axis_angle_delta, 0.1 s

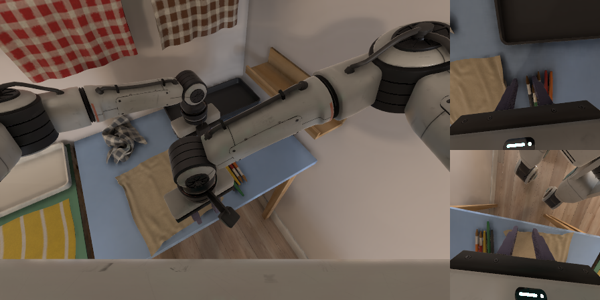R 293 47 58, 0 -1 -100, -54 84 -1, 40. L 513 78 15, 0 -1 -100, 56 -83 1, 40. Base. Head 0 56. Camera 141 0 570, 56 0 -83, 0 -100 0

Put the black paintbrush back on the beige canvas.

right position: 0.0 0.0 0.0
left position: -1.3 -0.8 0.0; rotation: -0.08 0.97 0.24 0.2
base: 0.0 0.0 0.0
